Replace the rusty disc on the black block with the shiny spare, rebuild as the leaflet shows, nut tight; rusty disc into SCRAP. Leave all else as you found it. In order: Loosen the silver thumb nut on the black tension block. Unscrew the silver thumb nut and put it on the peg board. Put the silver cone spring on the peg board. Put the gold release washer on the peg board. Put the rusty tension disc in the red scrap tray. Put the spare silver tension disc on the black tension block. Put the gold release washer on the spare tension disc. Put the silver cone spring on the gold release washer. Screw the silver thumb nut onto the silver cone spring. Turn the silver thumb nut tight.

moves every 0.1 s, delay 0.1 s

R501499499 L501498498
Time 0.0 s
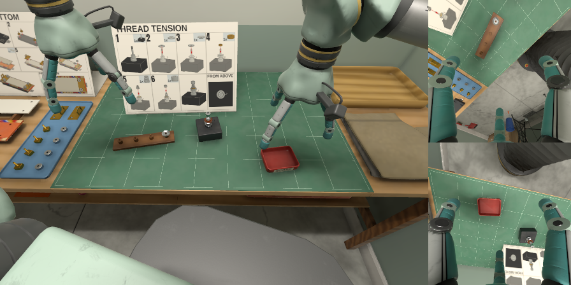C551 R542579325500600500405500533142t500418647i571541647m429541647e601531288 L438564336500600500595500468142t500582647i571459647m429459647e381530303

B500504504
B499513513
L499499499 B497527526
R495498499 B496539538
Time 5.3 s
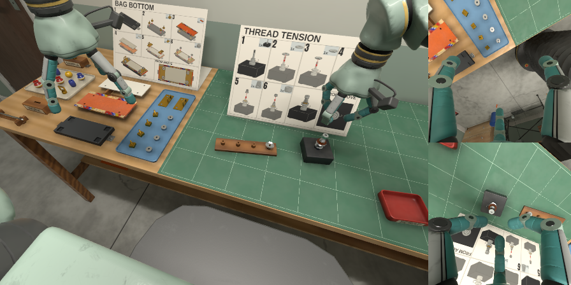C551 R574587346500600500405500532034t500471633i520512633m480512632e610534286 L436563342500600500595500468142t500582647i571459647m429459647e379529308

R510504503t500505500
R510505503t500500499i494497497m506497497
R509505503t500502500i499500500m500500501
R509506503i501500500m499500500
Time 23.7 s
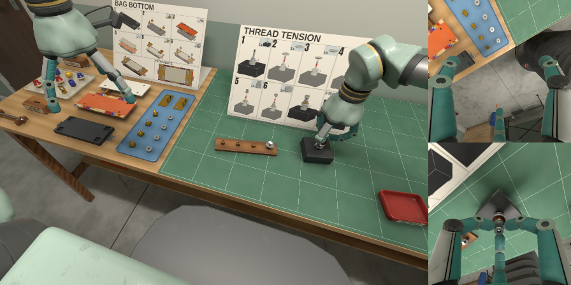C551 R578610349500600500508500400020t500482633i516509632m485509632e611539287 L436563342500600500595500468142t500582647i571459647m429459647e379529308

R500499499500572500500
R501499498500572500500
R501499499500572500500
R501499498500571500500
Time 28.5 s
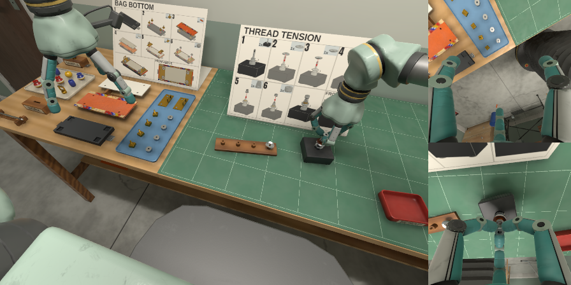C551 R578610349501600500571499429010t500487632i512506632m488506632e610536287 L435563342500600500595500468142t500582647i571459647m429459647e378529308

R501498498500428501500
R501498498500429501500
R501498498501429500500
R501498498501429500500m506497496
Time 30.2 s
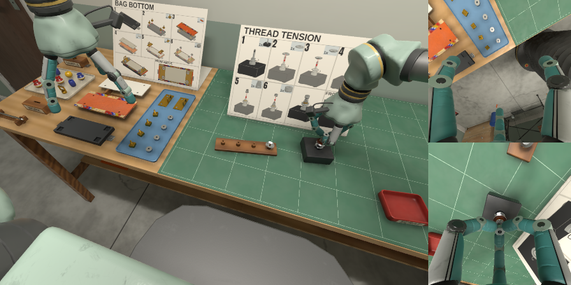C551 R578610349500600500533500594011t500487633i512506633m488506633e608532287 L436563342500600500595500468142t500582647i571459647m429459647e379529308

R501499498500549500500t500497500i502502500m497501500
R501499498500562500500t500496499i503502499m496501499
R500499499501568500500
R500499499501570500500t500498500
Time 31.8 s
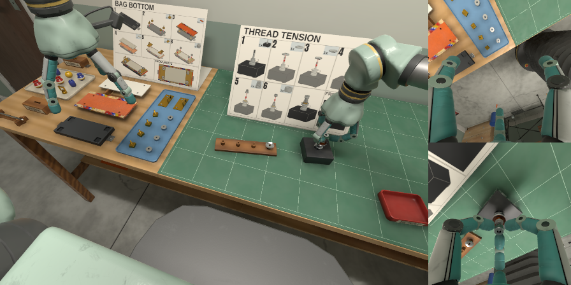C551 R578610349500600500497500400020t500482633i516509632m484509632e611540287 L436563342500600500595500468142t500582647i571459647m429459647e378529308

R501499498500571500500
R501499498500571499500
R500499498500571500500
R500499499500572500500
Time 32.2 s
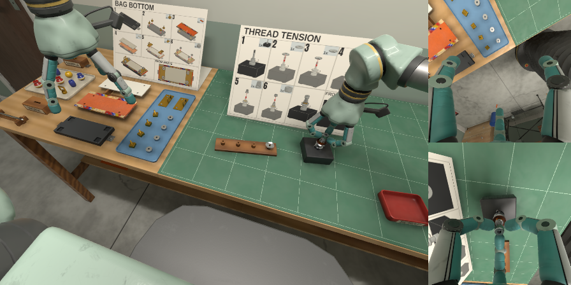C551 R578610349500600500427500431020t500482633i516509632m484509632e612543287 L436563342500600500595500468142t500582647i571459647m429459647e379529308

R500499499500572500500
R500499499500572500500
R501499498500571500500
R501499498500571500500
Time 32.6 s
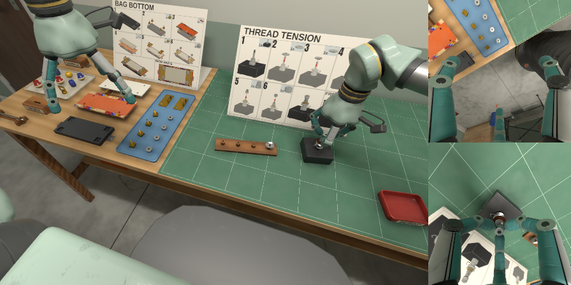C551 R578610349500600500400500504020t500482633i516509632m484509632e612546287 L436563342500600500595500468142t500582647i571459647m429459647e379529308

R501499498500571500500
R500499499500565500500
R501499499500555500500
R500499499500539500500
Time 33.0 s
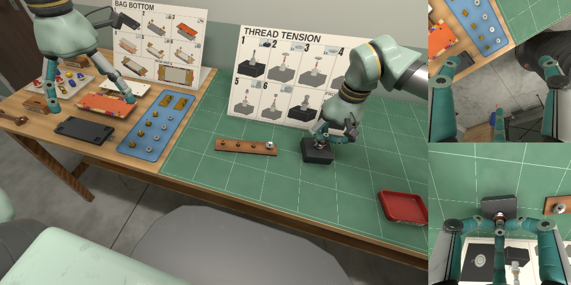C551 R578610349500600500432500573020t500482633i516509632m484509632e612550286 L436563342500600500595500468142t500582647i571459647m429459647e378529308

R500498499500522500500
R501499499500510500500
hold
R500499498
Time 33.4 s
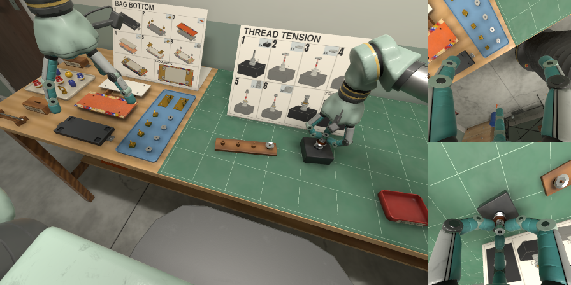C551 R578610349500600500461500592020t500482633i516509632m484509632e612551287 L436563342500600500595500468142t500582647i571459647m429459647e378529308

hold
hold
Rt500504500i497498500m503498500
Rt500505500i496498500m504498500
Rt500505500i496498500m504498500
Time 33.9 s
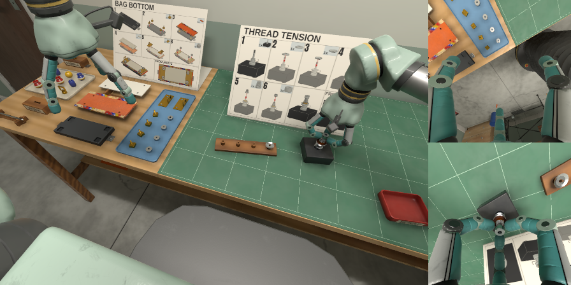C551 R578610349500600500462500592019t500482633i515509632m484509632e612552287 L436563342500600500595500468142t500582647i571459647m429459647e379529308

Rt500505500i496498500m504498500
Rt500499500i496497500m499500500
Rt500501498i498499498m503498498
R501499499t500503497i496497496m506497496
hold
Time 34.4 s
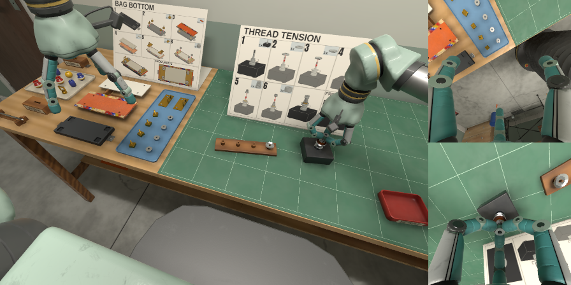C551 R578610349500600500461500592013t500486633i511507633m486508633e612551287 L436563342500600500595500468142t500582647i571459647m429459647e379529308

R501499499500498500500i496498497m505497497
R501498498500489500500
R500498498500476500500
R501498498501458500500
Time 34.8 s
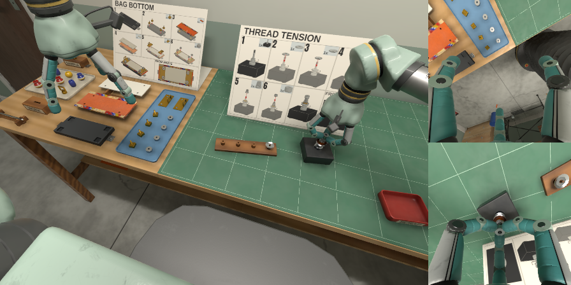C551 R578610349500600499459500591011t500487632i512507632m488507632e612551287 L436563342500600500595500468142t500582647i571459647m429459647e379529308

R501498499501444500500
R501498499500435500500
R500498499500431500500i495497497m506498496
R500498499500429500500t500504498m506497496
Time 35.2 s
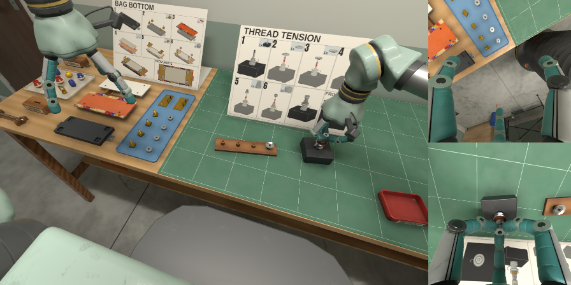C551 R578610349500600500418500558011t500487632i511507632m487507632e612548286 L436563342500600500595500468142t500582647i571459647m429459647e378529308

R500498498500428501500t500504497i494496495m507497495
R500498498500428501500i494496496
R500498498500429500500
R500498498500429500500
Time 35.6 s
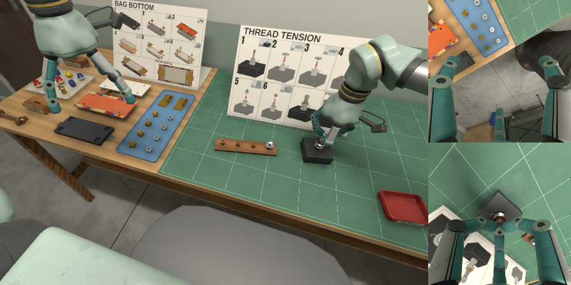C551 R578610349500600500402500482011t500487632i511506632m488506632e612545287 L436563342500600500595500468142t500582647i571459647m429459647e378529308

R500498498500429500500
R500498498500429500500
R500498498500428500500
R500498498500428500500
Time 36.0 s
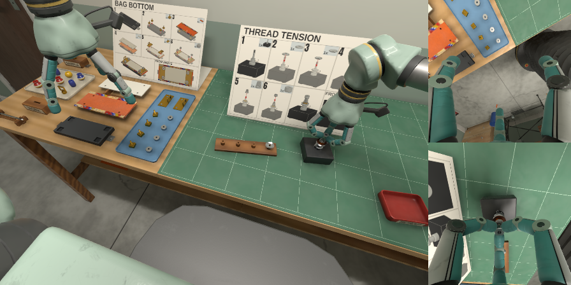C551 R578610349500600499443500418011t500486632i511506632m488506632e611541287 L435563342500600500595500468142t500582647i571459647m429459647e378529308

R500498498500428501500
R500498498500429501500
R500498498500429501500
R500498498501429500500
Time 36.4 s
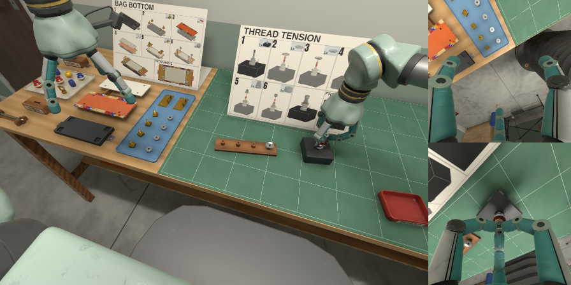C551 R578610349500600499520499402011t500486632i511506632m488506632e610538287 L435563342500600500595500468142t500582647i571459647m429459647e378529308

R500498498501429500500
R500498498501429500500
R500498498500429500500
R500498498500428500500
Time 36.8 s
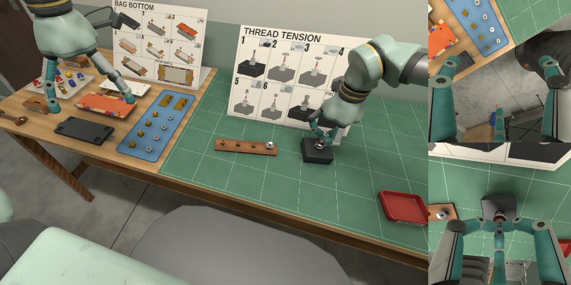C551 R578610349500600500583500445011t500486632i512506632m488506632e610536287 L435563342500600500595500468142t500582647i571459647m429459647e378529308

R501498498500428500500
R501498498500428500500
R501498498500429500500
R501498498500429500500
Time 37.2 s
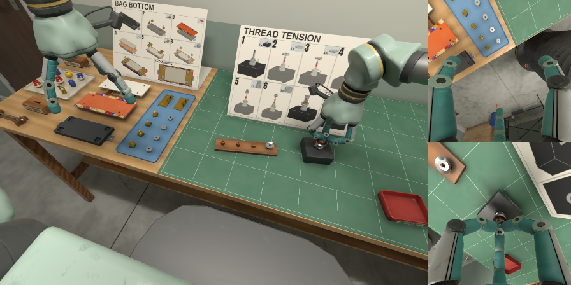C551 R578610349500600500598500521011t500486632i512506632m488506632e609534287 L435563342500600500595500468142t500582647i571459647m429459647e378529308

R501498498500431500500
R501498498500439500500m505497497
R501498498500452500500
R501498498500470500500
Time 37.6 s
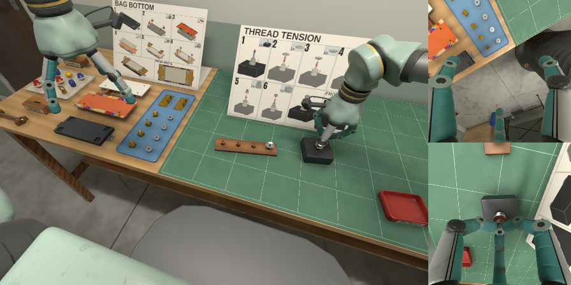C551 R578610349500600500556500583011t500487632i512506632m488506632e609532287 L436563342500600500595500468142t500582647i571459647m429459647e379529308

hold
R501498498500494500500
hold
hold
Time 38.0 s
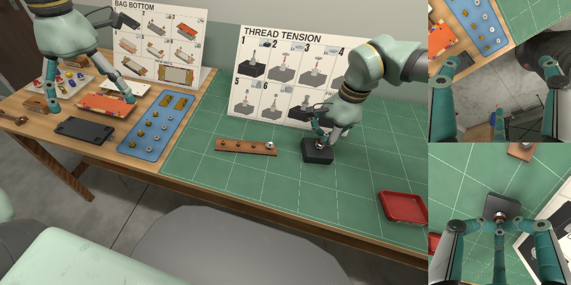C551 R578610349500600500532500595011t500487632i512506632m488506632e609532287 L436563342500600500595500468142t500582647i571459647m429459647e379529308

hold
R501498498500512500500t500502499i496498498m503498498
R501498498500525500500t500500499i499500500m501500500
R501498498500543500500t500498500i501501500m499501500
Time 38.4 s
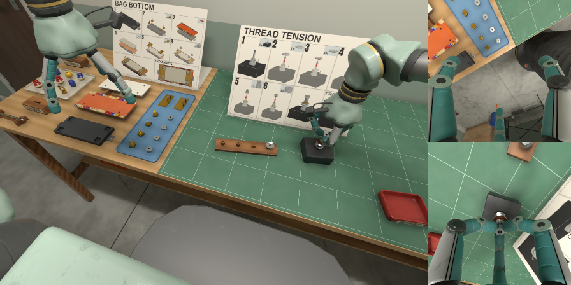C551 R578610349500600500536500593011t500487632i512506632m488507632e608532287 L436563342500600500595500468142t500582647i571459647m429459647e379529308

R501499498501557500500t500497500i502501500m497501500
R501499499501566500500t500497500i502502499
R501499499500570500500
R500499499500571500500
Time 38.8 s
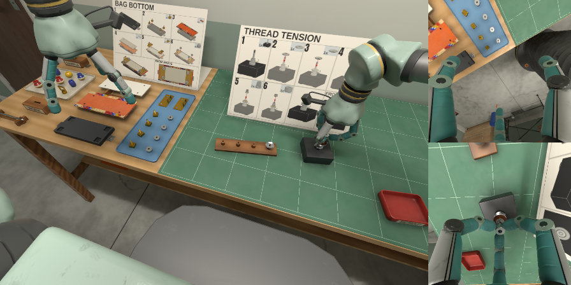C551 R578610349500600500583500556017t500483632i515508632m485508632e609533287 L436563342500600500595500468142t500582647i571459647m429459647e379529308

R500499499500572500500i501501500m499501500
R500499498500572500500t500499500
R500499498500572500500
R501499498501571500500
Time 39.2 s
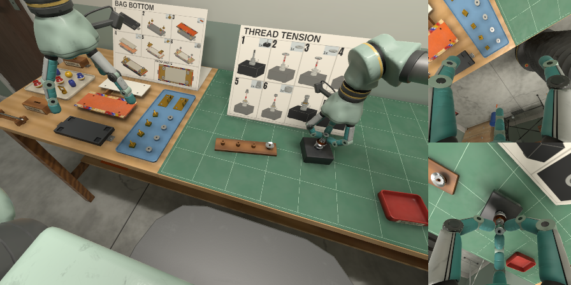C551 R578610349500600499598500479019t500482632i515509632m484509632e609534287 L436563342500600500595500468142t500582647i571459647m429459647e379529308

R501499499501571500500
R501499498500571500500
R500499498500571500500
R500498499500571500500
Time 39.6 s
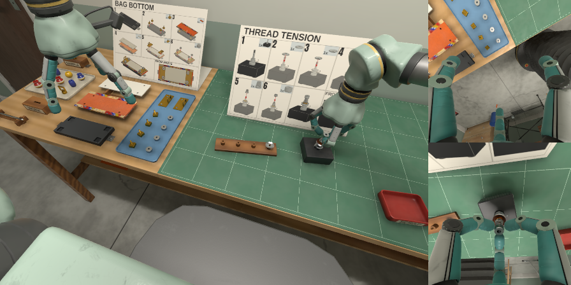C551 R578610349500600500554500416020t500482632i515509632m484509632e610536287 L436563342500600500595500468142t500582647i571459647m429459647e379529308

R500499499500571500500
R500499499500572500500
R501499498500572500500
R501499498500572500500e501513501
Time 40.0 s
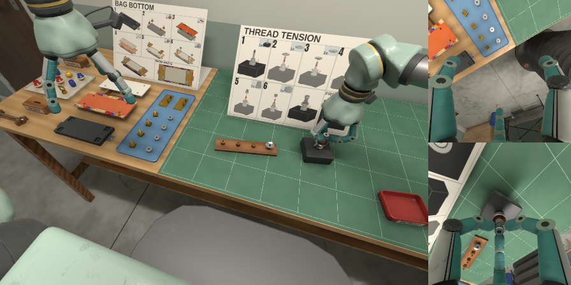C551 R578610349500600500478500402020t500482632i515509632m484509632e611539287 L436563342500600500595500468142t500582647i571459647m429459647e379529308

R500499498500571500500
R500499499500571500500
R500499499500571500500
R501499499500571500500
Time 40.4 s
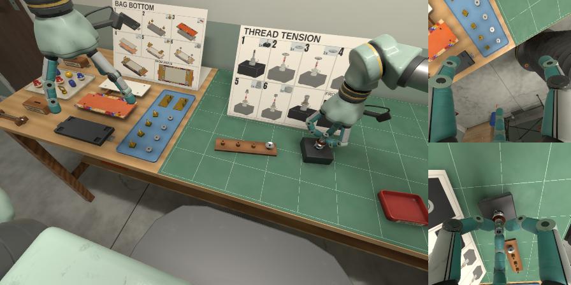C551 R578610349500600500415500447020t500482632i515509632m484509632e611542287 L436563342500600500595500468142t500582647i571459647m429459647e378529308

R501499498500571500500
R501498499500571500500
R501499498500572500500
R500499499500572500500
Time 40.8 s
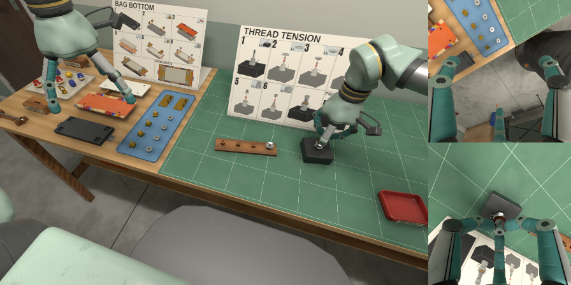C551 R578610349500600500403500523020t500482632i515509632m484509632e612546286 L436563342500600500595500468142t500582647i571459647m429459647e379529308

R500499499500570500500
R500499499500560500500
R501499499500548500500
R500499498500530500500
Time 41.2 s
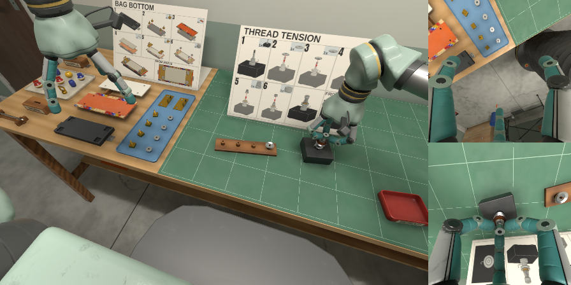C551 R578610349500600500444500583020t500482632i515509632m484509632e612549287 L436563342500600500595500468142t500582647i571459647m429459647e378529308

hold
hold
hold
R501499499
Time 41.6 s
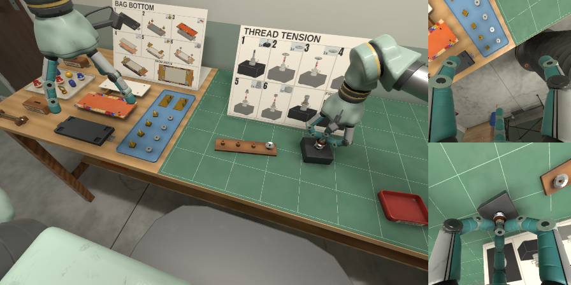C551 R578610349500600500461500592020t500482632i515509632m484509632e612551287 L436563342500600500595500468142t500582647i571459647m429459647e378529308

hold
Rt500505500i496498500m504498500
hold
Rm504498500
Rt500501501i496498500
Rt500500499i498499499m502499499
Rt500502498i496497497m505497496
Rt500504497i495497495m506496495
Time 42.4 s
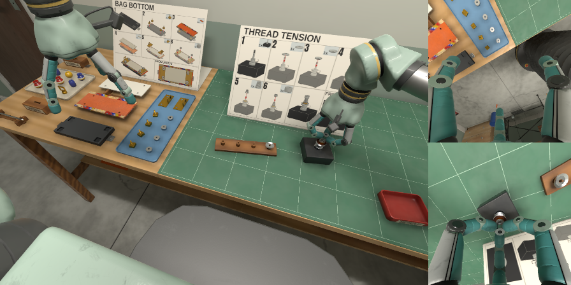C551 R578610349500600500461500592013t500486632i512507633m487507633e612551287 L436563342500600500595500468142t500582647i571459647m429459647e378529308

Rt500503498i496498496m505497496
R501498498500494500500i496498498
R501498498500484500500t500502499m504498498
R501498498500468500500
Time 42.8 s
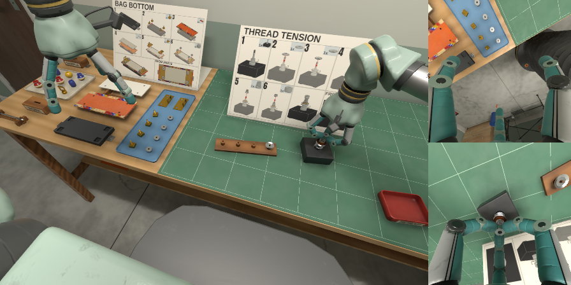C551 R578610349500600500458500591011t500487631i512507632m488506632e612551286 L436563342500600500595500468142t500582647i571459647m429459647e378529308

R500498498500451500500i496497497
R500498498500439500500m505498497
R500498498500432501500
R500498498500430501500t500503498i495496496m506498496
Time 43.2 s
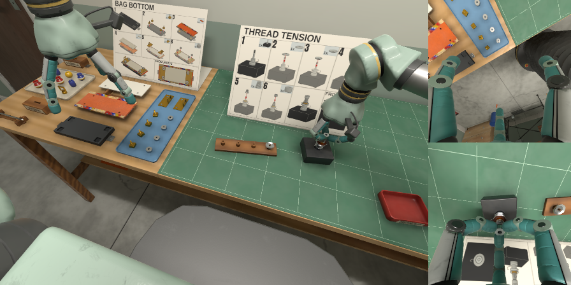C551 R578610349500600500418501558011t500486632i512507632m487506632e612548286 L436563342500600500595500468142t500582647i571459647m429459647e378529308

R500498498500429501500t500504498m507497496
R500498498501428500500
R500498498501428500500
R500498498500428500500m507498496
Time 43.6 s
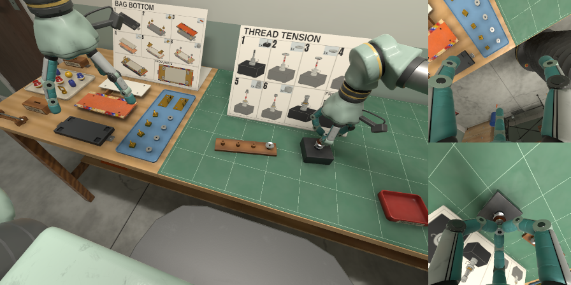C551 R578610349500600500402500482011t500487632i511506632m488506632e612544286 L435563342500600500595500468142t500582647i571459647m429459647e378529308

R500498498500429500500
R500498498500429500500
R501498498500429500500
R501498498500429500500
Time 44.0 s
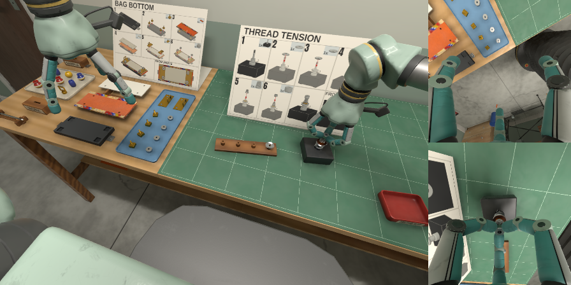C551 R578610349500600500443500418011t500486632i512506632m488506632e611541287 L435563342500600500595500468142t500582647i571459647m429459647e378529308

R501498498500429500500
R500498498500428500500
R500498498500428501500
R501498498500428501500
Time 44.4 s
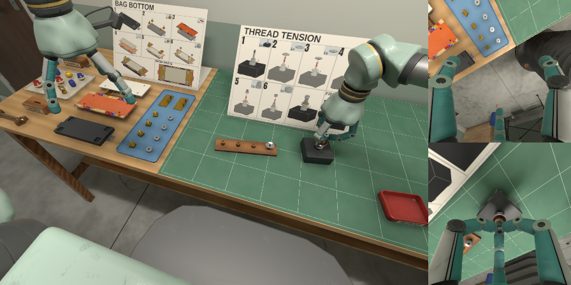C551 R578610349501600500519500402011t500486632i512506632m488506632e610538287 L436563342500600500595500468142t500582647i571459647m429459647e379529308

R501498498500429501500
R501498498501429500500
R501498498501429500500
R501498498501429500500
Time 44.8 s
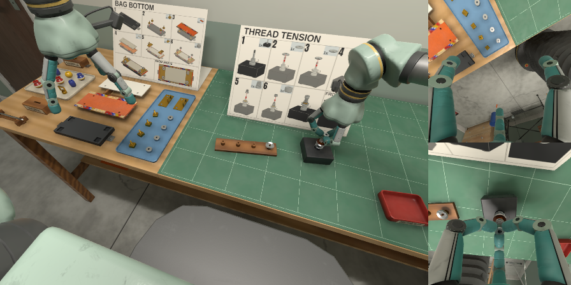C551 R578610349500600500584500445011t500486632i512506632m488506632e610536287 L436563342500600500595500468142t500582647i571459647m429459647e379529308

R501498498500429500500
R501498499500429500500
R501498499500428500500
R501498499500428500500
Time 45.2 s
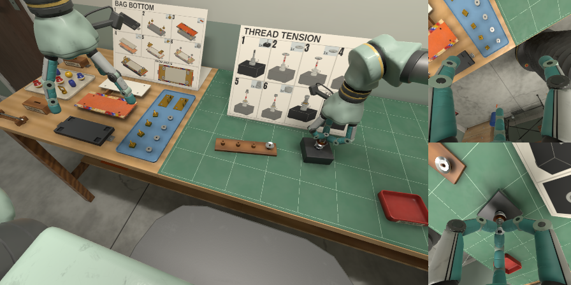C551 R578610349500600500598500521011t500487632i512506632m489506632e609534287 L436563342500600500595500468142t500582647i571459647m429459647e379529308

R500499499500428500500
R500499498500435500500
R500499498500445500500
R500498499500461501500
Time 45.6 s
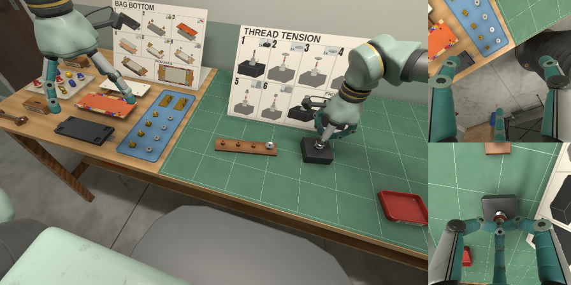C551 R578610349500600500556500583011t500487632i512506632m489507632e609532287 L436563342500600500595500468142t500582647i571459647m429459647e379529308

R500496499500477500500
hold
R501496498500497500500
R501498498
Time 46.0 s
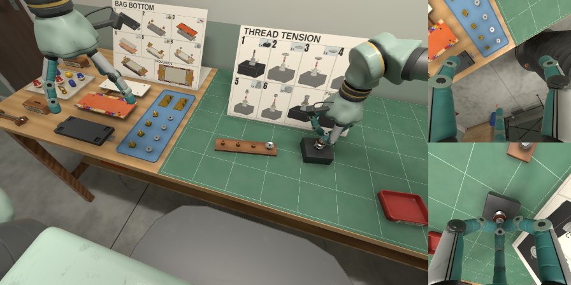C551 R578609349500600500532500595011t500487632i512506632m489507632e608531287 L436563342500600500595500468142t500582647i571459647m429459647e379529308

hold
Rt500504497i493498496m505497497
hold
R500498499
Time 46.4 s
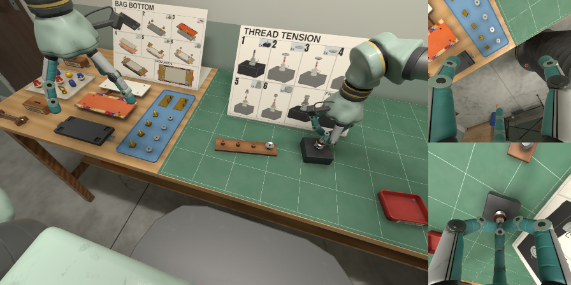C551 R578609349500600500532500595011t500487631i512507632m489506632e608531287 L436563342500600500595500468142t500582647i571459647m429459647e378529308

R500494499500502500500
R499488499500505500500
R492483499500510500500
R482481500500514500500
